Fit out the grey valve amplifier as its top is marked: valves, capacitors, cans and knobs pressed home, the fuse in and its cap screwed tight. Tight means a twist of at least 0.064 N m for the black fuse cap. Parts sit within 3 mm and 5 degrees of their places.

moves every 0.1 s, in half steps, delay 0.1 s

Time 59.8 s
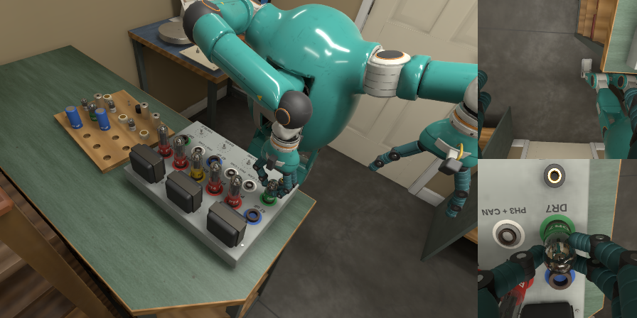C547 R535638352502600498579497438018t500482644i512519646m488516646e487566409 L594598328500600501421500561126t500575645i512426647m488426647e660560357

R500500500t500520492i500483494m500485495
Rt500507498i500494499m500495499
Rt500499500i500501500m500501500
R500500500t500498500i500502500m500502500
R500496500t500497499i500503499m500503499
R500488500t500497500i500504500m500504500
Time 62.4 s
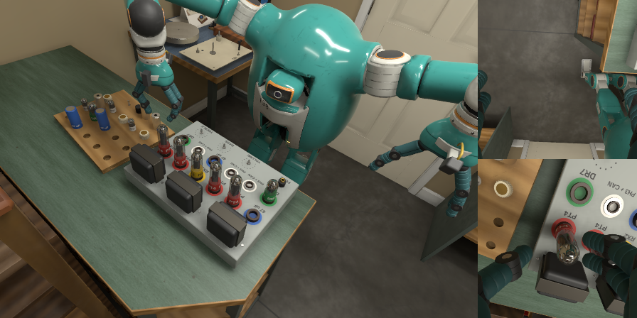C547 R454620397501600499598499479048t500467645i512532646m488532646e438560470 L594598328500600501421499561126t500575645i512426647m488426647e660560357

R404498552499484502500
R404502552501486503500
R404498552502486501500
R406500551500484500500e498504546
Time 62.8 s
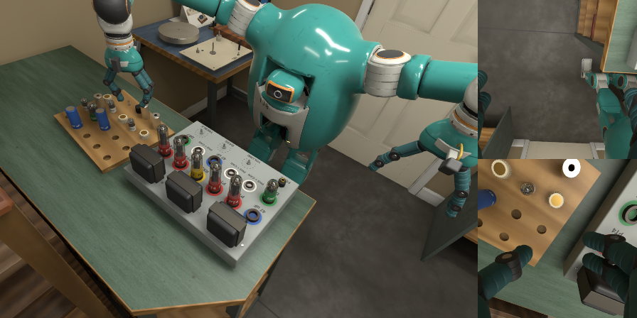C547 R433619408501600500599499490048t500467645i512532646m488532646e436562483 L594598328500600501421500561126t500575645i512426647m488426647e660560357

R404500552499484502500e500502542
R404500552501484503500e501502533
R405500553502484501500
R406506551502484501500
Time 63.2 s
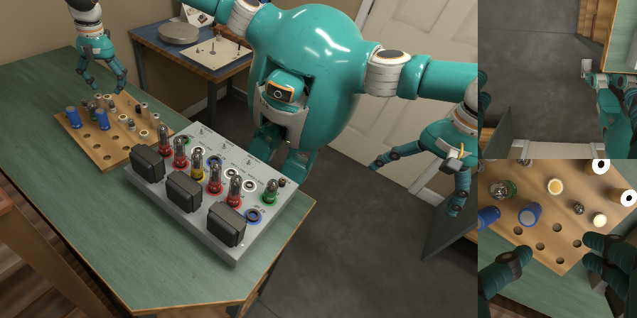C547 R413619420501600500600499502048t500467645i512532646m488532646e436563490 L594598328500600501421499561126t500575645i512426647m488426647e660560357

R409520548499486502500
R418540544499486502500
R441566532
R466584517502494501500
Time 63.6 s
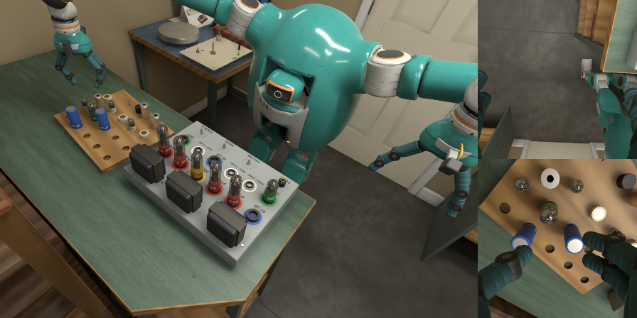C547 R396628429500600499599500511048t500467645i512532646m488532646e435567492 L594598328500600501421500561126t500575645i512426647m488426647e660560357

R487578506
R497558501
R501530498e500504500
Re501496498
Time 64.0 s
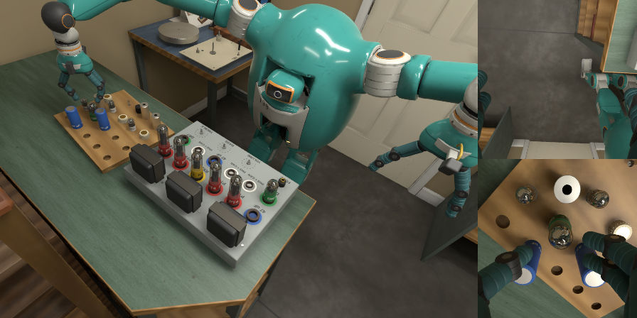C547 R394641430500600500599500512048t500467645i512532646m488532646e434572492 L594598328500600501421500561126t500575645i512426647m488426647e660560357

hold
hold
R502518501t500504500i500496500m500497500
R503532502t500505500i500495500m500496500
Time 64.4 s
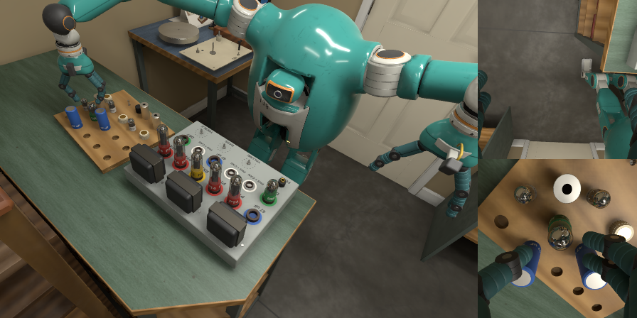C547 R394642430500600500599500512047t500468645i512531646m488532646e434572492 L594598328500600501421500561126t500575645i512426647m488426647e660560357

R503536502
R502532501t500505500i500495500m500496500
R500526500t500505500i500495500m500496500
R501518498t500505500i500495500m500496500
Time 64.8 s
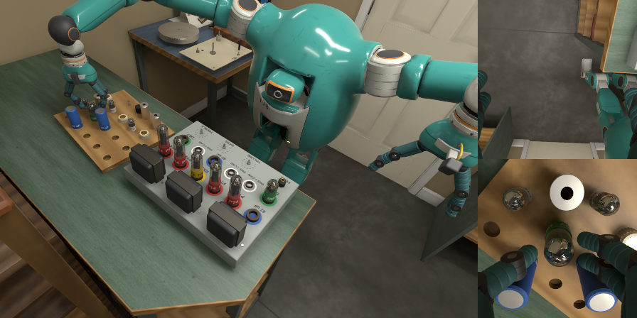C547 R395649430500600500599500512035t500474645i512525646m488527646e434574491 L594598328500600501421500561126t500575645i512426647m488426647e660560357

Rt500505500i500495500m500496500
Rt500505500i500495500m500496500
R500500500t500505500i500495500m500496500
Rt500505500i500495500m500496500
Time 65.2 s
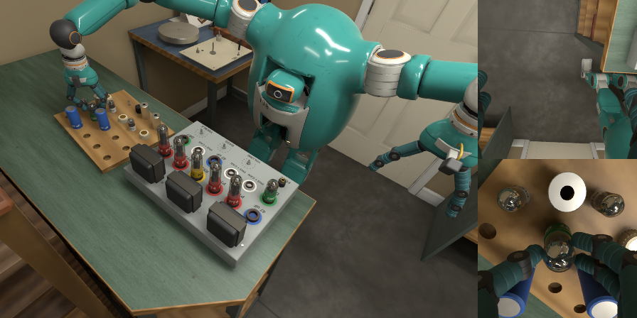C547 R395650430500600500599500512025t500479646i512520647m488522646e434575491 L594598328500600501421500561126t500575645i512426647m488426647e660560357

Rt500499500i500501500m500496501
Ri500501500m500496501
Rm500496501
Rm500494500
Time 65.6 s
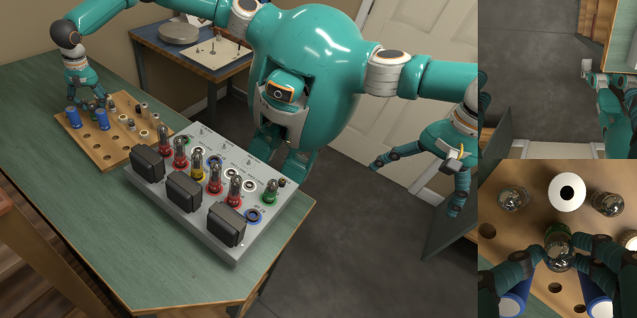C547 R395650430500600500599500512025t500478646i512521647m488519647e434575491 L594598328500600501421500561126t500575645i512426647m488426647e660560357

R500496500m500497500
R500476500t500509497i500493498m500494497
R500450500t500516495i500489497m500490496
R505422499500502500500t500515495i500490497
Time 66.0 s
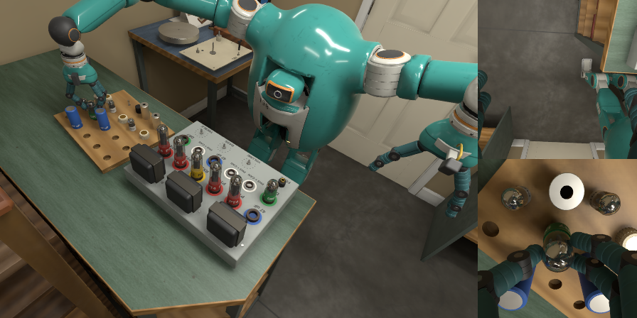C547 R395645430500600500599500512021t500480645i512519646m488517647e434573492 L594598328500600501421500561126t500575645i512426647m488426647e660560357

R517406494500504500500t500515494i500489496m500488495
R541414485498512499500t500517493i500486495m500485494e508464510
R568436475498520499500t500519492i500485495m500484494e508468507
R589462467501526498500m500485494e507476504
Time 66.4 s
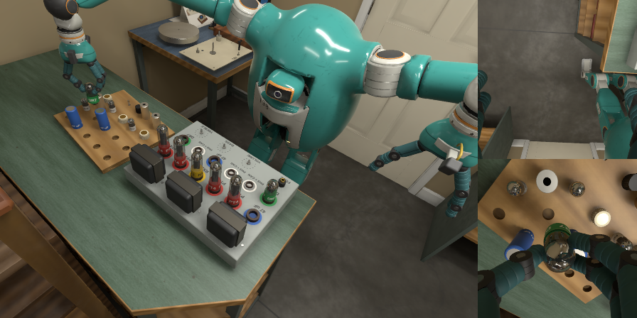C547 R403628427500600499600500504020t500481645i512519646m488516647e436566494 L594598328500600501421500561126t500575645i512426647m488426647e660560357

R600478464501530498500
R604496462499532497500
R602498461499532497500
R604498462499530497500t500521491i500484494m500483493
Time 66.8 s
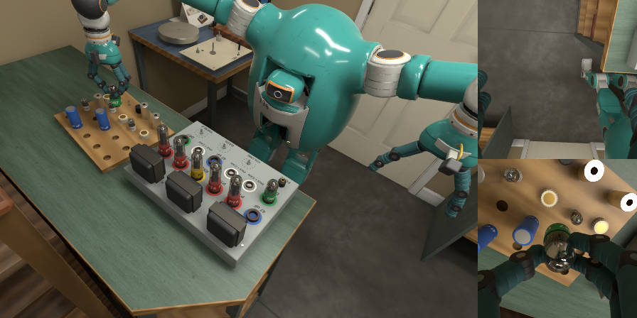C547 R425625419501600499598499481019t500481645i512518646m488516647e436564493 L594598328500600501421500561126t500575645i512426647m488426647e660560357

R604498462499530497500t500520491
R604498462499532497500t500518492i500486495m500485494e500490465
R604498462499532497500e502484457
R602500461499532497500
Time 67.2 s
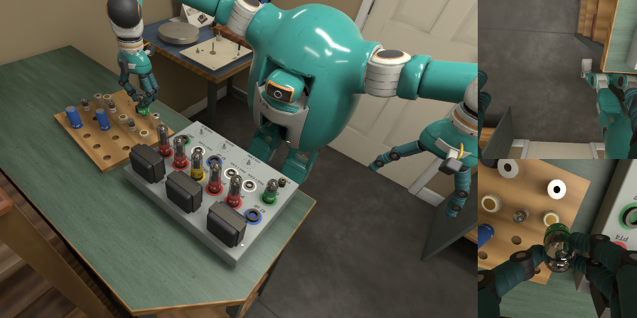C547 R448624410501600498591498459019t500481645i512519646m488516647e436561485 L594598328500600501421500561126t500575645i512426647m488426647e660560357

R601506463499532497500
R596514464499528497500
R584526469499524497500
R553538481499518497500
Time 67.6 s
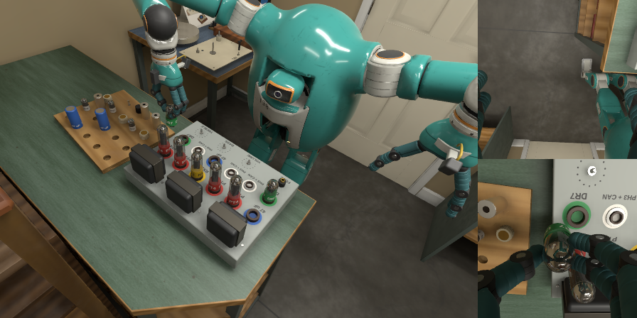C547 R468627403502600497581497442019t500481645i512519646m488516647e437561472 L594598328500600501421500561126t500575645i512426647m488426647e660560357

R524542491e501510479
R507528497
hold
hold
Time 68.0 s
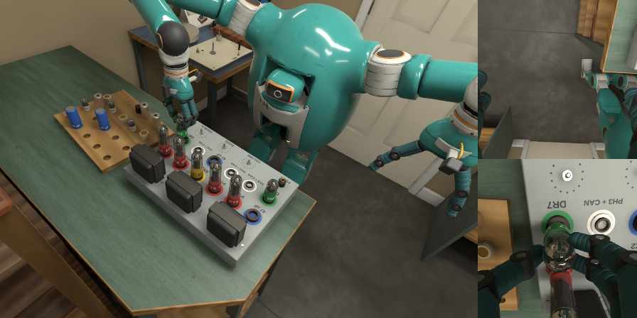C547 R472633401503600497579496439019t500481645i512519646m488516647e437562469 L594598328500600501421500561126t500575645i512426647m488426647e660560357

hold
R500504500
R502508501499500502500
R502514501
R502516501
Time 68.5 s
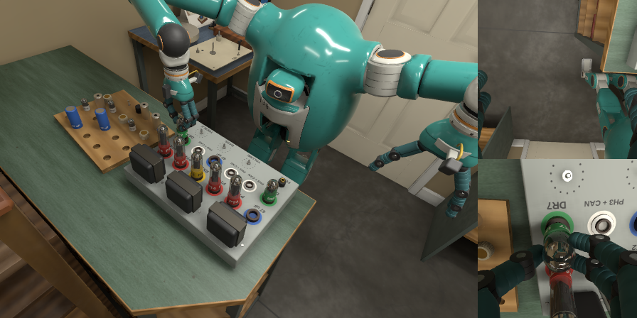C547 R472634401502600496579496439019t500481645i512519646m488516647e437563468 L594598328500600501421500561126t500575645i512426647m488426647e660560357

R500518500
R500522500t500519492i500484494m500484494
R498526499t500522490i500482493m500482492
R499530502t500524489i500480492m500480491
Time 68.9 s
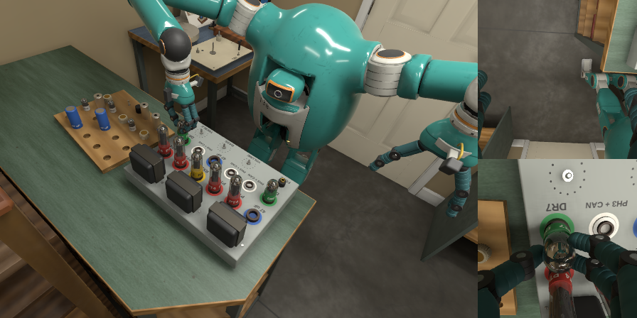C547 R472637401502600496579496439019t500481644i512518646m488516646e437564468 L595598328500600501421500561126t500575645i512426647m488426647e660559357

R499528502t500526488m500479491
R499518502
R499508502
R499500502
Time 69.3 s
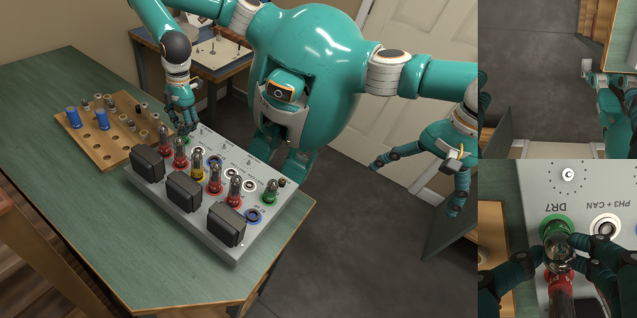C547 R472638401502600496579496439018t500482644i512518646m488516646e437565468 L595598328500600501421500561126t500575645i512426647m488426647e660560357

R499498502
hold
hold
Rt500520491i500484494m500483493
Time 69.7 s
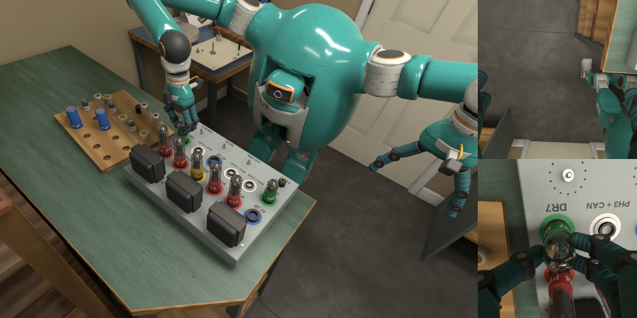C547 R472638401502600497579496439019t500482644i512518646m488516646e437565468 L594598328500600501421500561126t500575645i512426647m488426647e660560357

Rt500513495i500489497m500488496
R499498502t500505499i500496499m500496499
Rt500499500i500501500m500501500
Rt500498500i500502500m500502500
R500498500t500497499i500502499m500502499
R500494500t500496499i500503499m500503499
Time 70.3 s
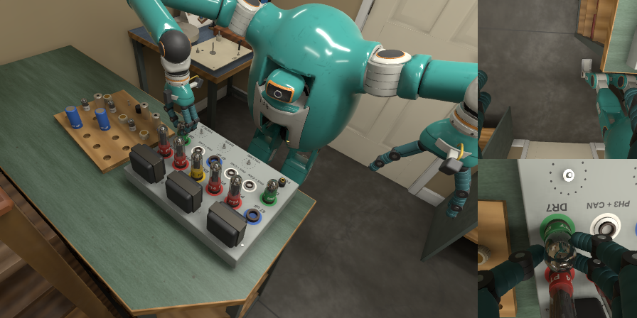C547 R472638401502600497579496439024t500479645i512521647m488519647e437565468 L594598328500600501421500561126t500575645i512426647m488426647e660560357

R500488500t500494500i500506499m500508499
R500470500t500495501i500505501
R497456501i500503501m500505500
R484452507t500498501
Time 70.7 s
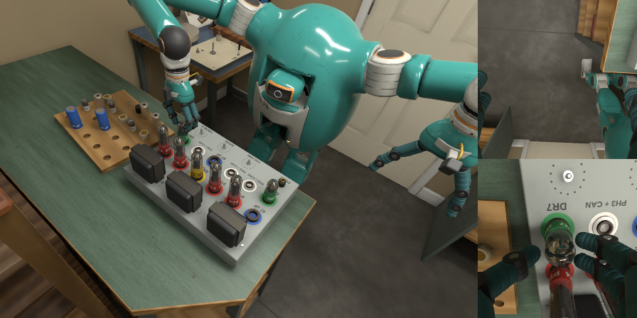C547 R472633401502600496579496439035t500474645i512526646m488526646e437562469 L594598328500600501421500561126t500575645i512426647m488426647e660560357

R466458514502500501500e500480531
R441482525e498490543
R419506533
R407522538502500501500
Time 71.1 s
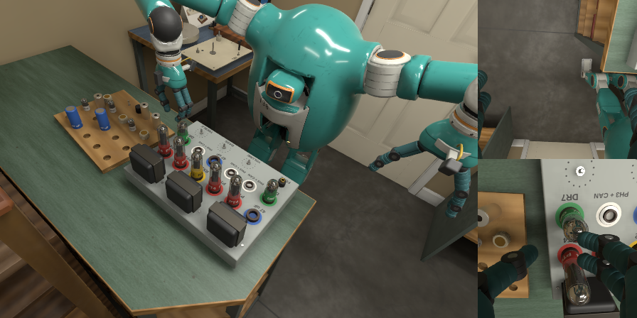C547 R462627405502600497579497438037t500473645i512527647m488527646e436561479 L595598328500600501421499561126t500575645i512426647m488426647e660560357

R406534540
R410536537503500502500
R410538537
R414544535e499512532
